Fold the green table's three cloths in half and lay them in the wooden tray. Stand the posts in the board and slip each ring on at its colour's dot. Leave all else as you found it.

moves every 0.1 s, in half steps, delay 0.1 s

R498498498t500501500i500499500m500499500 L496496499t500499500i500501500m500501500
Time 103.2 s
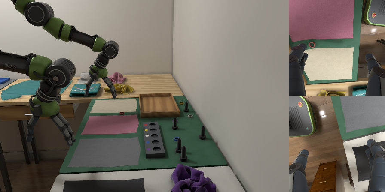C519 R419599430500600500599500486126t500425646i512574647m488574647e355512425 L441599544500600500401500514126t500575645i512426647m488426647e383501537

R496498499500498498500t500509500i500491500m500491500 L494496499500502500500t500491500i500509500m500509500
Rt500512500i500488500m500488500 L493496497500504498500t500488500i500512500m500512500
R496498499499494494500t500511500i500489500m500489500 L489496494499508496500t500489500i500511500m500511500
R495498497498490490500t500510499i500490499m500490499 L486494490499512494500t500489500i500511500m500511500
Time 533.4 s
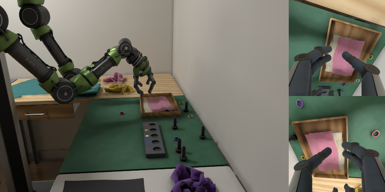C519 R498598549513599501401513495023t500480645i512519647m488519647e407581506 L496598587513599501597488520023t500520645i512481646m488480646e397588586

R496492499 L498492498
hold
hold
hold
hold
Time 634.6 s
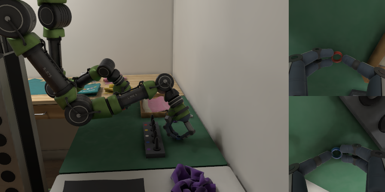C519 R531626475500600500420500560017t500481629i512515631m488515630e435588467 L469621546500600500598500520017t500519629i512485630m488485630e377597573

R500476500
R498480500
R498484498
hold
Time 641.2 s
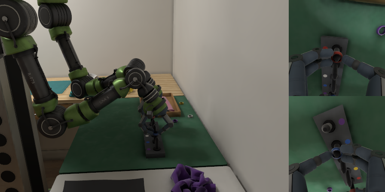C519 R507615464500600500402500520017t500481629i512515631m488515630e412596460 L505615503500600500600500504017t500518629i512485631m488485631e420590547

R498518500 L498520502
R498520500 L498520502
R498520502 L498518500
R498520502 L498518500
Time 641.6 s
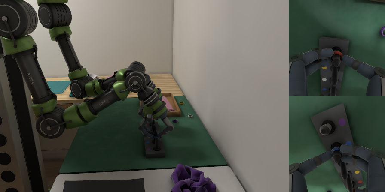C519 R507619464500600500402500520017t500481629i512515631m488515630e411597459 L505619503500600500600500505017t500518629i512485631m488485631e419591548

R498518502 L498518500
R498516500 L498516500
R498512500 L498512500
L498508500
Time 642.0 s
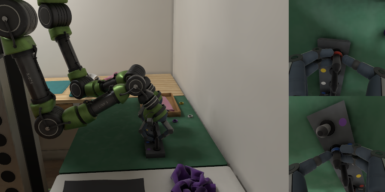C519 R507622464500600500402500520017t500481629i512515631m488515630e410597459 L505621503500600500600500505017t500518629i512485631m488485631e419591548

hold
hold
hold
Rt500502500 Lt500498499i500503499m500502499
Rt500501500i500499500m500499500 Lt500499500i500501500m500501500
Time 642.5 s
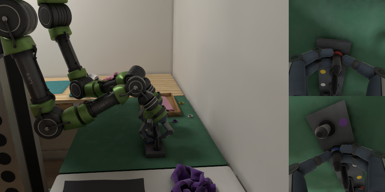C519 R507622464500600500402500520017t500481629i512515631m488515630e409597459 L505622503500600500600500505017t500518629i512485631m488485631e419591548

Rt500499500i500501500m500501500 Lt500501500i500499500m500499500
Rt500498499i500502500m500502500 Lt500502500i500498500m500498500
Rt500497500i500504500m500504500 Lt500503500i500496500m500496500
Rt500496500i500505500m500505500 Lt500504500i500495500m500495500
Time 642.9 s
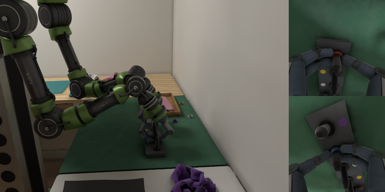C519 R507622464500600500402500520019t500480629i512516631m488516631e409597459 L505622503500600500600500505019t500520629i512484631m488484631e419591548

Rt500495500i500509500m500508500 Lt500506500i500492500m500492500
Rt500496500i500507500 Lt500504500
L498498502
Lt500501500
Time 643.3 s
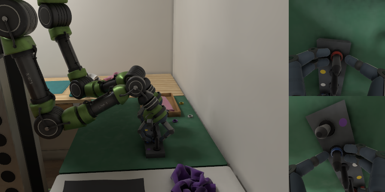C519 R507622464500600500402500520032t500475629i512523631m488523631e409597459 L505622503500600500600500505031t500525629i512477631m488477631e419591548

hold
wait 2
R498494502 L498496500
R498490502 L498490500
R498480500 L498480500
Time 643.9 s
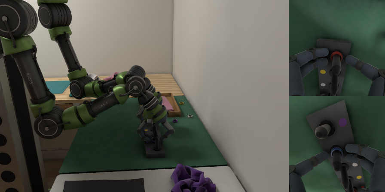C519 R507622464500600500402500520034t500474629i512525631m488525631e409597459 L505622503500600500600500505034t500526629i512475631m488475631e419591548

R498472500 L498472500
R498464500 L498464500
R498458500 L498458500
R498456502 L498456502
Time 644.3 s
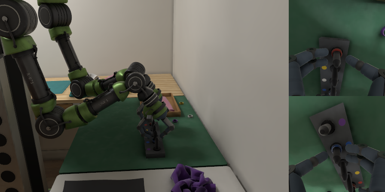C519 R507618464500600500402500520034t500474629i512525631m488525631e411597460 L505618503500600500600500505034t500526629i512475631m488475631e419591548

R498454502 L498454502
R501456504 L501456506500498500500
R503458506 L502458510500494500500
R506466513500498500500 L508466523500486502500
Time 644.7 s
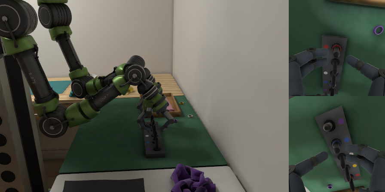C519 R507610464500600500402500520034t500474629i512525631m488525631e415596460 L506610504500600500600500506034t500526629i512475631m488475631e422589546

R510476523 L513474534500478500500
R515484534500496500500 L520484552500470500500
R520492541500496500500 L524492563500462500500
R523496545500494500500 L527496571500458500500
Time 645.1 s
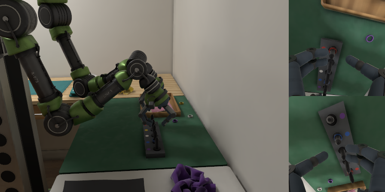C519 R510607469500600500402500519034t500474629i512525631m488525631e419595461 L509607511500600500598500521034t500526629i512475631m488475631e424589547

R525498547 L530498574500456500500
R525498547500494500500 L530498574500456500500
R524498549 L530498574500456500500
R523498547500494500500 L530498574500454500500
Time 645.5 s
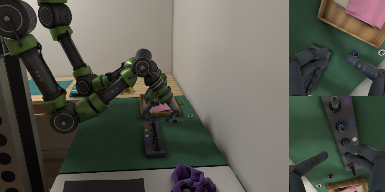C519 R514607475500600500401500516034t500474629i512525631m488525631e422594463 L513607521500600500591500541034t500526629i512475631m488475631e427588549

R523500547 L530498574502454500500
R525500547500496500500 L530498576502454500500
R526500549500496500500 L530498574502456500500
R525498547500494498500 L530498574500456500500
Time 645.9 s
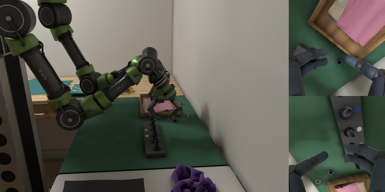C519 R519607484500600500401500513034t500474629i512525631m488525631e427591467 L519606535500600500575500566034t500526629i512475631m488475631e432586552

R523498547 L530498574500456500500
R523498547500494498500 L528498575500454500500
R523498547 L530496574502454500500
R523500547500496500500 L530498574502454500500
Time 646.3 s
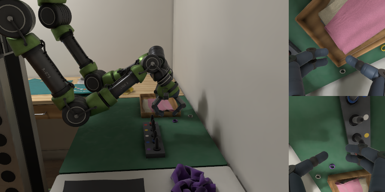C519 R522607491500600500401500510034t500474629i512525631m488525631e430590469 L523606546500600499559501581034t500526629i512475631m488475631e436584554

R523500547500496500500 L531498572502456500500
R524502549500494500500 L533502570500460500500
R522504549502494500500 L536502565500462498500
R520510552502494500500 L542506562500466498500
